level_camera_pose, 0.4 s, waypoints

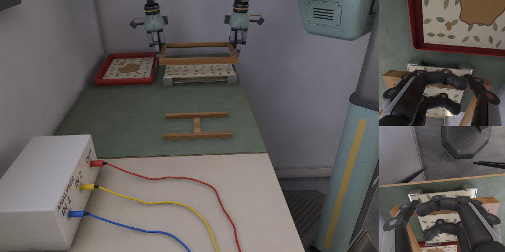R 176 391 1236, -8 100 -2, -1 -2 -100, 90, tips 0 -56 145, 23 -22 97, 0 52 147, -23 -22 97. L -139 386 1238, 8 100 -2, -2 2 100, 90, tips 0 54 145, 23 22 98, 0 -54 147, -23 22 98. Base. Camera 497, -2 52 85, 100 4 0
R544598559492600498499498400090t500500500i500500500m500500500r500500500 L465596560508600498498502600090t500500500i500500500m500500500r500500500 B500500500

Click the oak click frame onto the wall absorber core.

R540599559490599498498498400090t500501500m500501500 L467599561510599498498503600090m500501500
